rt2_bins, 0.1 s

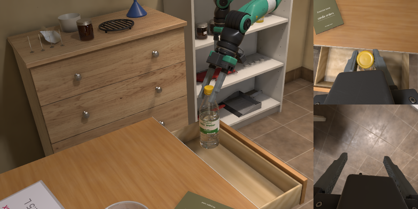R 275 11 861, 0 0 -100, 0 -100 0, 80. L 74 518 945, 15 54 -83, 97 -26 1, 31. Base. Camera -391 1366 1480, 54 -68 -50, -81 -58 -8

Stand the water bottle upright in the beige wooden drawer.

0 128 128 128 128 128 128 0 120 119 114 128 128 132 254 128 128 128
